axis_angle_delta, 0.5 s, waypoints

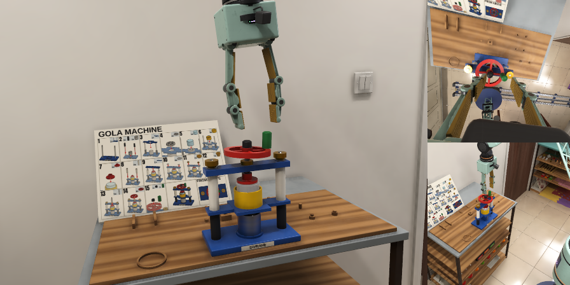R 775 -133 1195, -3 -8 -100, -17 -98 9, 78. Base. Camera 144 268 1270, 90 -41 -18, -42 -90 -6

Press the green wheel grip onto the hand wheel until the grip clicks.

position: 0.7 3.6 -3.0; rotation: -0.99 0.12 -0.09 15.9; gripper: 10.4
base: 0.0 0.0 0.0
